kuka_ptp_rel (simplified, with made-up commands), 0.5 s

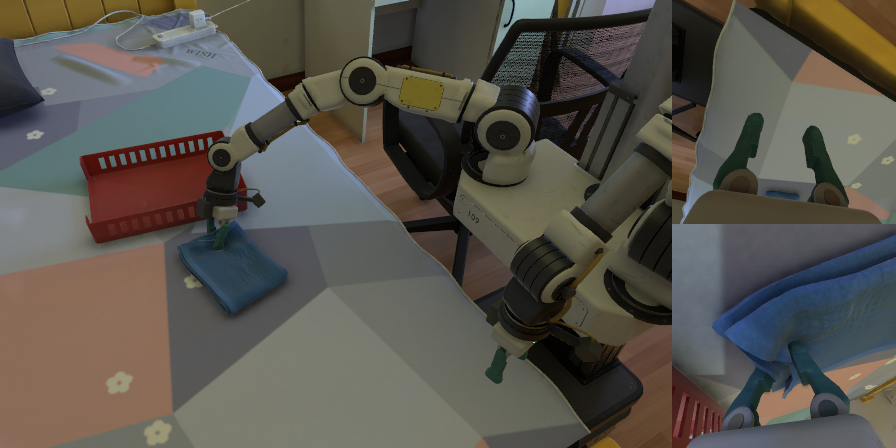R joints 50 78 33 55 -11 46 -46, 568 -429 21, 33 26 -91, -21 96 20, 9. L joints 12 -1 15 140 0 41 -74, 323 162 186, 0 0 -100, 98 21 0, 45. Torso joints 383. Camera 780 434 874, -37 -63 -68, -87 49 3

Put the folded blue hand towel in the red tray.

R: PTP_REL {A1 1.15, A2 -6.74, A3 0.39, A4 5.43, A5 0.67, A6 1.00, A7 2.01}
R: GRIP(4.3)
L: PTP_REL {A1 0.06, A2 -0.20, A3 -0.07, A4 0.21, A5 0.13, A6 -0.08, A7 -0.21}
